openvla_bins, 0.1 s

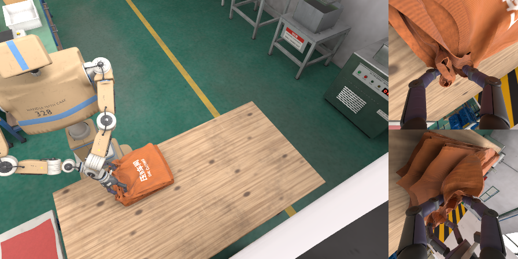R -481 248 1369, 88 21 43, 35 -89 -28, 34, tips 0 -25 146, 0 26 146. L -410 352 1301, 38 66 65, 93 -28 -25, 35, tips 0 26 146, 0 -25 146. Base. Camera 2178, 1 -55 -83

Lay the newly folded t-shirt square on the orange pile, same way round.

128 128 128 128 128 128 63 128 130 128 128 126 128 128 128 128 128 127 129 62 128 126 128 128 130 128 128 128 128
